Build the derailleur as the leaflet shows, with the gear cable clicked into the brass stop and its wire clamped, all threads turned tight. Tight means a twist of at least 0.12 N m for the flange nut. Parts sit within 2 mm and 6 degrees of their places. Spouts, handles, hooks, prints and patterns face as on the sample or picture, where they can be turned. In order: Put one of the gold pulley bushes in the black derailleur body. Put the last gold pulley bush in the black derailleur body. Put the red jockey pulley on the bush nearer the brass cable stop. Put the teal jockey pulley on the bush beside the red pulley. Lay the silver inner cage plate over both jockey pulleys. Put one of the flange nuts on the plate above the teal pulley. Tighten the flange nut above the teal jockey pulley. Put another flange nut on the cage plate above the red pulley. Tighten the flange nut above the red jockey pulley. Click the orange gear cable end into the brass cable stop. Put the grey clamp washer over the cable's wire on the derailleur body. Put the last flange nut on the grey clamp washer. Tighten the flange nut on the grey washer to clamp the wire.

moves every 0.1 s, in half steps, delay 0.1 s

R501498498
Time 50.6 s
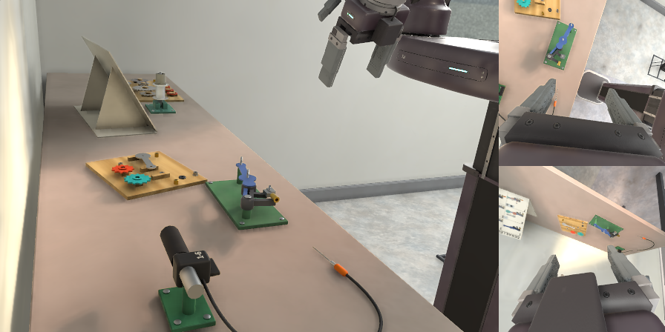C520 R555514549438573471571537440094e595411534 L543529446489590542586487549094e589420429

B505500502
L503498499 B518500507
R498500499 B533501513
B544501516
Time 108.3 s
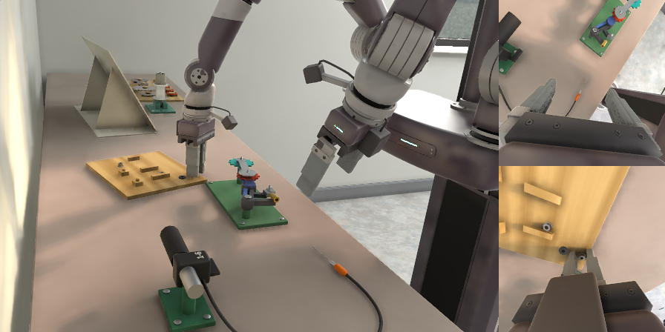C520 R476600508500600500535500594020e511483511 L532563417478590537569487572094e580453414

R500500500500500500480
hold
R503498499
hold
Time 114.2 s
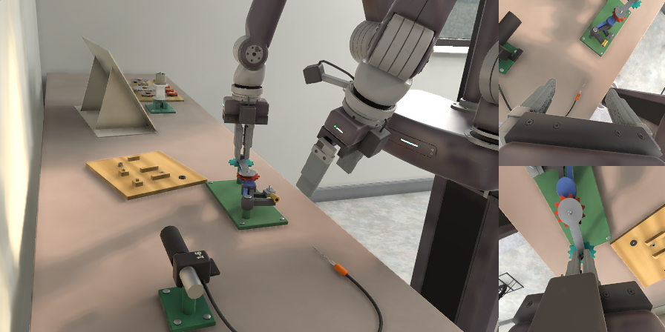C520 R502585500500600500400500506009e530464506 L532563416478590537569487572094e580453414

R503500503498612499500
R503500503500614500500
R503500503501614498500
R504500501499612497500
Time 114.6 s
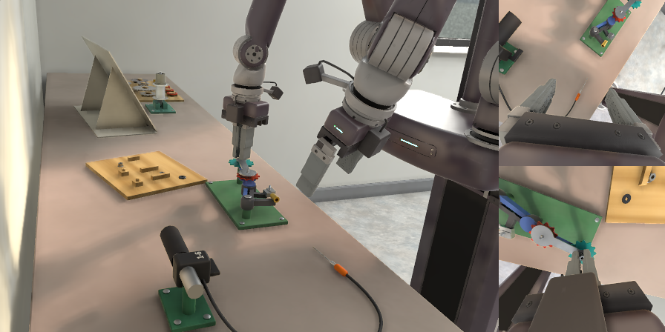C520 R502585500500600500436500577009e530464506 L532563416478590537569487572094e580453414

R504500501498614499500e504502501
R506500502498614499500
R506500502498612499500
R506500502499614497500
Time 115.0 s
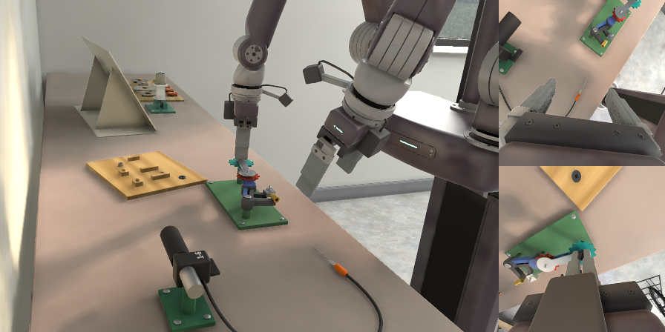C520 R502585501500600500513500599009e530465506 L532563416478590537569487571094e580454414

R504500501499614497500
R504500500498614499500
R504500500500612500500
R504500500498612499500
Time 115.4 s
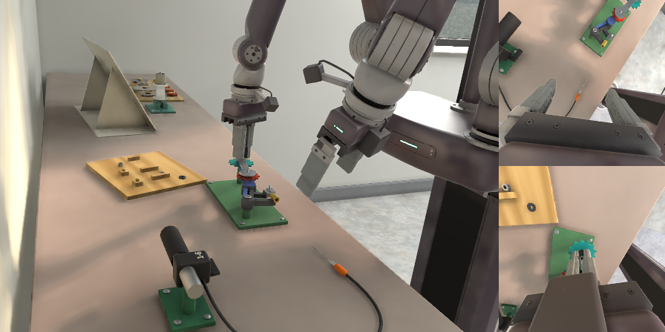C520 R502585501500600500582500557009e530465506 L532563417478590537569487572094e580454414

R504500500498612499500
R504500500498614499500
R503500499498614499500
R503500499498612499500
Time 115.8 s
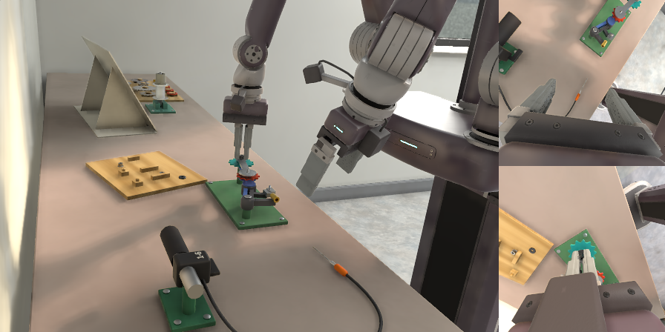C520 R502585501500600500598500478009e530464506 L532563417478590537569487572094e580454414

R503500499498612499500e504504500 Le498500499
R503500499500614500500
R503500499500606500500
R502500501498568499500
